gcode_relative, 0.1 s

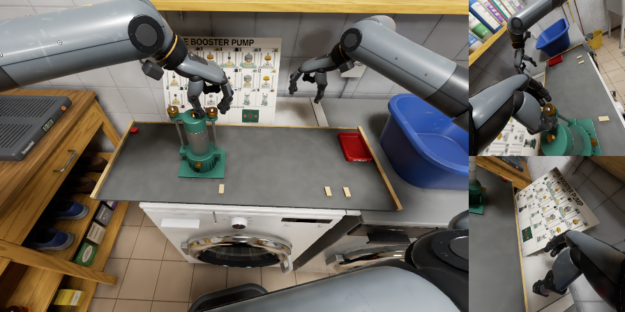R 623 -355 165, 0 -1 -100, 81 58 -1, 67, tips 16 5 124, 27 88 125, 6 89 125, -13 41 67. L 515 -44 239, -1 0 -100, -17 99 0, 33, tips 17 -22 123, 26 -72 124, 6 -71 125, -13 -40 66. Base. Head -12 52. Camera 124 -16 546, 61 -13 -78, -21 -98 0

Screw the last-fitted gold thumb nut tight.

T1 G91 G1 X0.0 Y0.0 Z0.0 A0.0 B0.0 C0.0 S68.1
T2 G91 G1 X0.0 Y0.0 Z0.0 A0.0 B0.0 C0.0 S24.7
